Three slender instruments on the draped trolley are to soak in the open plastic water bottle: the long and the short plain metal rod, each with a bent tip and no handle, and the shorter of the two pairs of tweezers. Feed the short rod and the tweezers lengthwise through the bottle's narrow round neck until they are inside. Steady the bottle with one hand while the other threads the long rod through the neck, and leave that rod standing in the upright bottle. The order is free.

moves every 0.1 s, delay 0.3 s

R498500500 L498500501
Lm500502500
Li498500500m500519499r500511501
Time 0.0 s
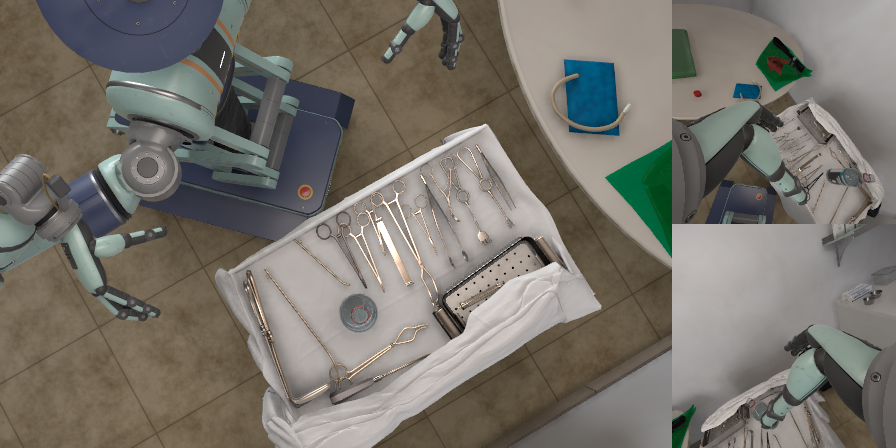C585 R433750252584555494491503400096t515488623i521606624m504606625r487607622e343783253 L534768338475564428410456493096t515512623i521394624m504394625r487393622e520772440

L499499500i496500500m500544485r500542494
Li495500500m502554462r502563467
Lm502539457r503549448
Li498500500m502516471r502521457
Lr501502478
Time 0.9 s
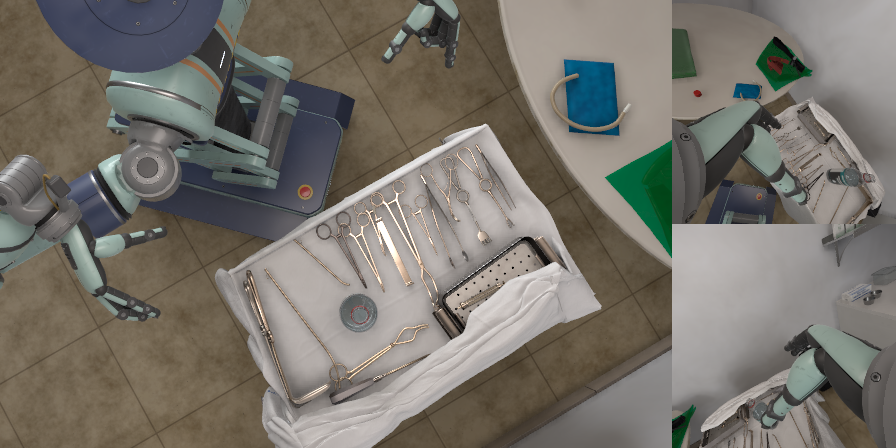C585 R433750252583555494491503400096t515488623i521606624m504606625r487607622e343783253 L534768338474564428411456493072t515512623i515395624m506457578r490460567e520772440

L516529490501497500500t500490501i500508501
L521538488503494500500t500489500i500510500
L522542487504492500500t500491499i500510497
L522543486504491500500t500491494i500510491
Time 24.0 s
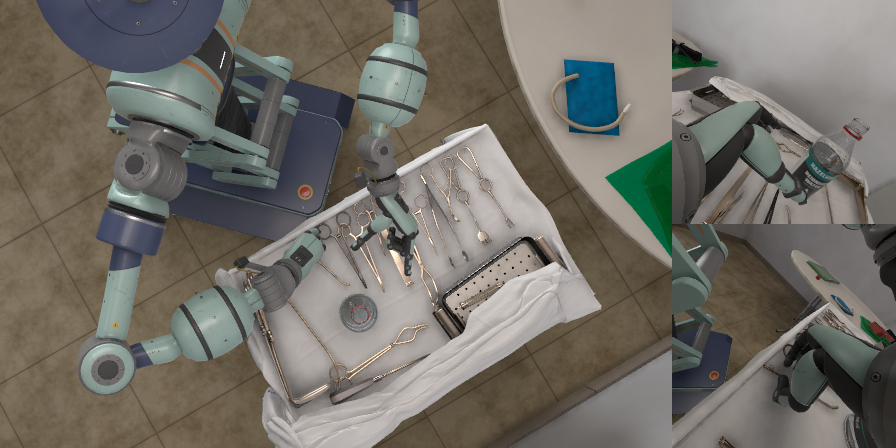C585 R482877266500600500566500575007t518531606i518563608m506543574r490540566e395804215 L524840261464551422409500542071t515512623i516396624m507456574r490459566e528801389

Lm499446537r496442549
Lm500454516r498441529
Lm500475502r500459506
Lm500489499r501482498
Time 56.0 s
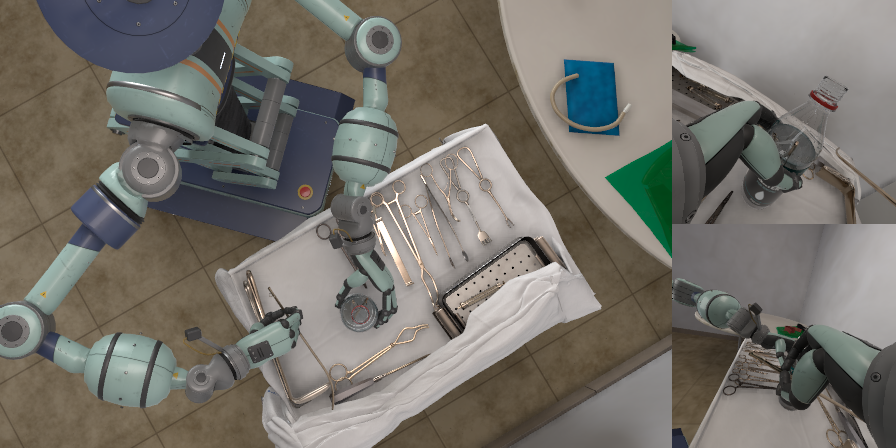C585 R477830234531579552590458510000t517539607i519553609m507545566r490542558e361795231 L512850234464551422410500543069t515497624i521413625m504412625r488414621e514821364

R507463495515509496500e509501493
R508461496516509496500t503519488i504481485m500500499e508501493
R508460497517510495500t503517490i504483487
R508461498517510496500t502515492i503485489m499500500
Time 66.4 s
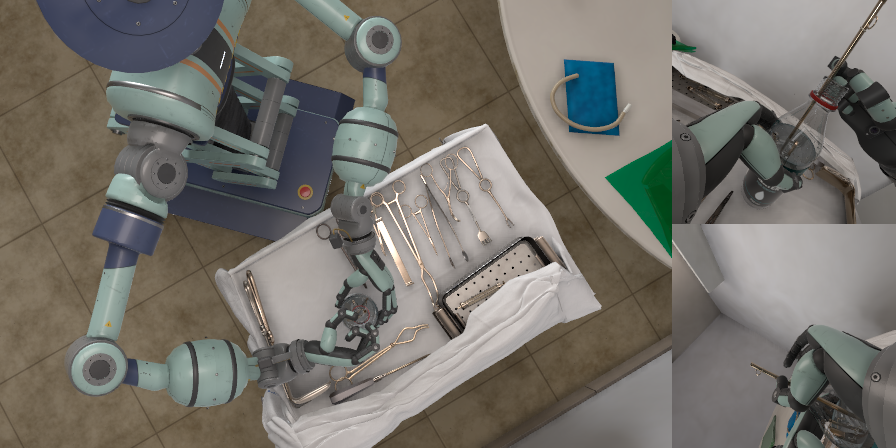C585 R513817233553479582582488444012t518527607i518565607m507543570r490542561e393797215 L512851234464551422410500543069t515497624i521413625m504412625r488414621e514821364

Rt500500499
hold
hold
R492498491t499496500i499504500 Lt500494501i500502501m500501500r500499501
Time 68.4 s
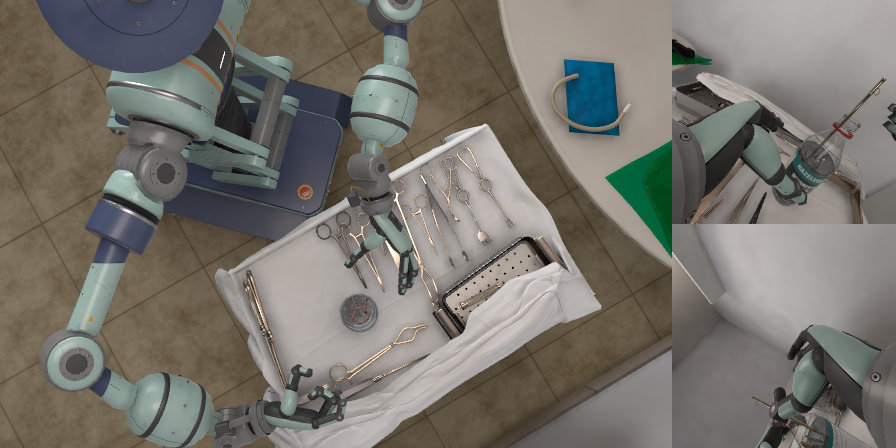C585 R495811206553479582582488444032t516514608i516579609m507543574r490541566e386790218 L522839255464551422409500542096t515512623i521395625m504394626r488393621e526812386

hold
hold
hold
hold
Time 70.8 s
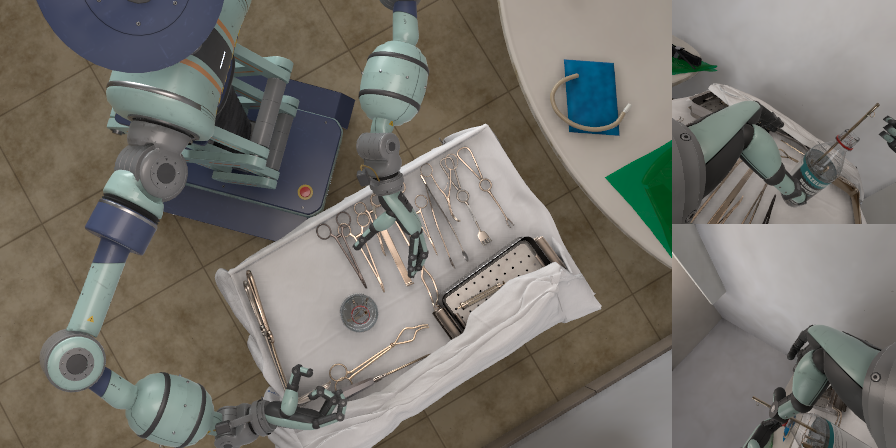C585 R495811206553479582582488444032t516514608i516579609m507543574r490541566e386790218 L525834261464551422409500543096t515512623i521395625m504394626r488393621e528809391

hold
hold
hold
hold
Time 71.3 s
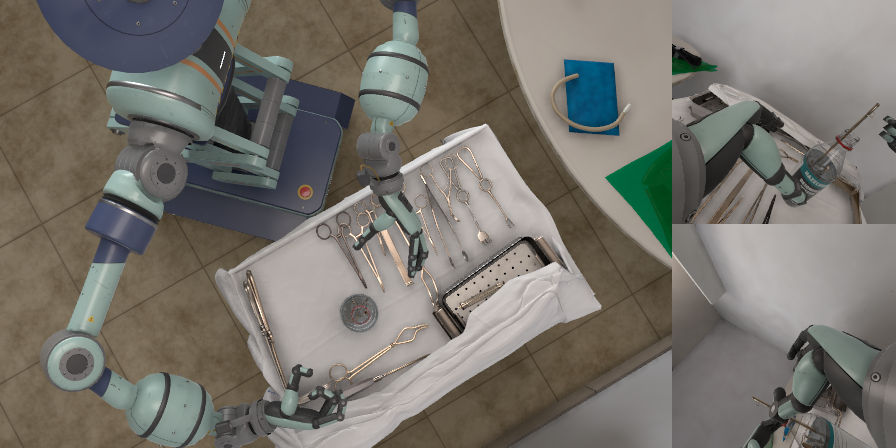C585 R495811206553479582582488444032t516514608i516579609m507543574r490541566e386790218 L525834261464551422409500543096t515512623i521395625m504394626r488393621e528809391

done
